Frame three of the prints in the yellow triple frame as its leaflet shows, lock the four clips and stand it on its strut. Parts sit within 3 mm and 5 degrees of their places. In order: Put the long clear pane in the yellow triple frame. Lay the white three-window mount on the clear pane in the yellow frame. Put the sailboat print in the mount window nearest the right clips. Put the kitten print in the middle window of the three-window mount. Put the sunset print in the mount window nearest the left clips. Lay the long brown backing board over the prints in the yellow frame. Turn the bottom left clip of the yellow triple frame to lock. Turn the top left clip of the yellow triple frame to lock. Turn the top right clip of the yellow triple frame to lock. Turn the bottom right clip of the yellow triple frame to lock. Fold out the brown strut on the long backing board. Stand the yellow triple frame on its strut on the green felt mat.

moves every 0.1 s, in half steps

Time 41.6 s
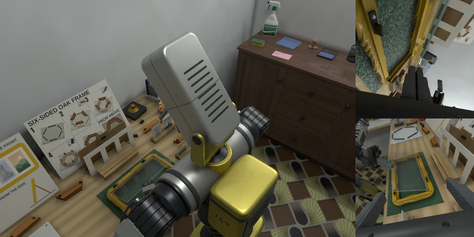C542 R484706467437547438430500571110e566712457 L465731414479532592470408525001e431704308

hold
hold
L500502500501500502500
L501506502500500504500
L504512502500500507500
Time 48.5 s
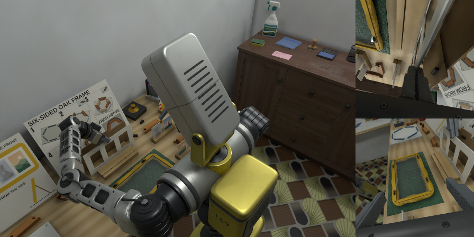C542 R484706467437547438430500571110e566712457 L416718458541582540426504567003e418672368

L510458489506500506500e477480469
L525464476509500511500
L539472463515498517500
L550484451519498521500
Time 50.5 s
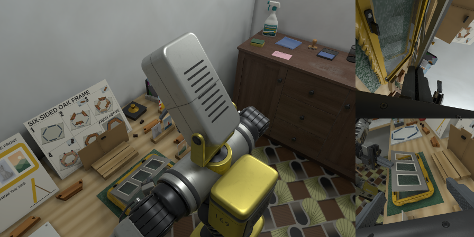C542 R484706467437547438430500571110e566712457 L465731415480533592469408526003e428702311

L502504499502500503500
hold
hold
L500504500501500502500
L500510500500500504500
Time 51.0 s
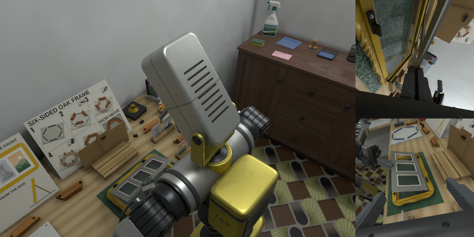C542 R484706467437547438430500571110e566712457 L465731415479532592470408525003e428703311

L501514502501500506500
L501516502502500508500
L501514502501500506500
L501510502502500503500
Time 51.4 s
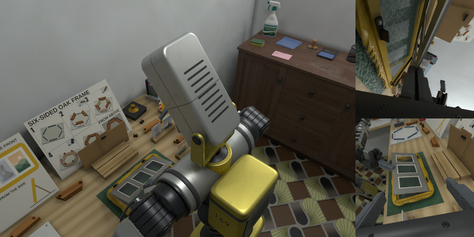C542 R484706467437547438430500571110e566712457 L465735415478530593475406524003e430704311

L500508500504500502500
L500508500504500500500
L497508499504500500500
L497508499504500500500
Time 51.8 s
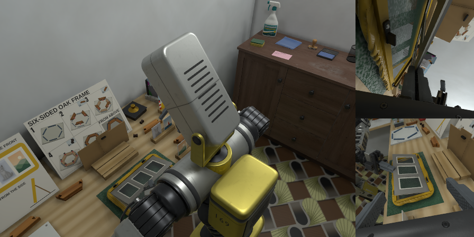C542 R484706467437547438430500571110e566712457 L465736415478527594475406521003e431705311

L497506499504500502500
L498504501501500502523
hold
L498500501500500500500
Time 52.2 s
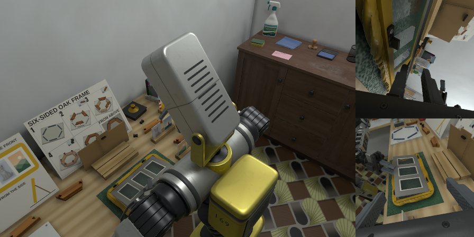C542 R484706467437547438430500571110e566712457 L465737415478525594476405520026e431705311

hold
hold
L500502500494500494500
L498502501488500484500
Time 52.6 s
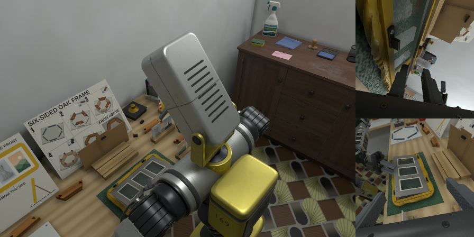C542 R484706467437547438430500571110e566712457 L465738415478529593473406523026e431705311

L497504502480500475500
L497506502474500469500
L497504502470500465500
L498504501470500465500e464470526
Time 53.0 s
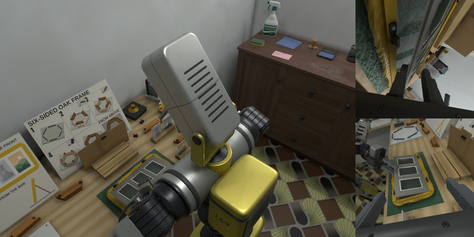C542 R484706467437547438430500571110e566712457 L464738416488551585452422540026e426701313

L500506500473500467500
R499500503500500500460 L502506499476500472500
R497502511502498499460 L505504497484500481500
R497508523504498495460e503480524 L509506495492500491500
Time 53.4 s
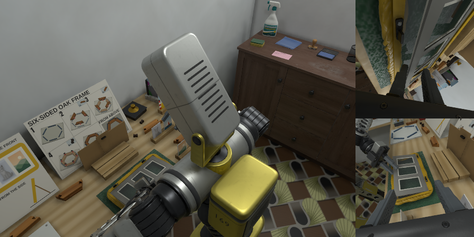C542 R484706468438548438429500571070e566711458 L464739415497563577440437550026e421696317

R494514541510498489460e502464538 L508506493
R491518559512498486460e484460544 L509504492
R490520569516496484490e474456546 L508498493
R490522573517496481500e473448549 L508488493
